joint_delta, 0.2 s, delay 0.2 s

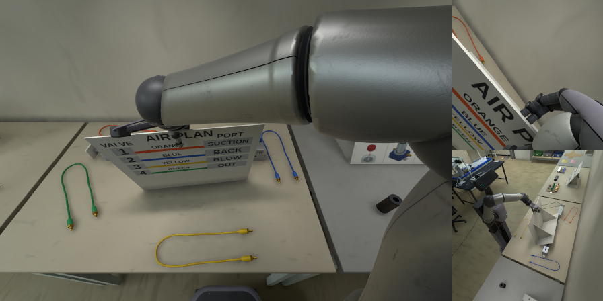R joints 157 1 53 103 -66 -47 79, 453 116 1180, 7 1 -100, 99 12 7, 39, tips 13 14 104, 20 65 106, 5 65 105, -8 34 55. Torso joints 822. Base. Head 0 49. Camera 129 0 1493, 66 0 -75, 0 -100 0

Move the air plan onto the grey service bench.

R500500500499500500500487t500507500i500491500m500492500r500500500 B500500500 E500500
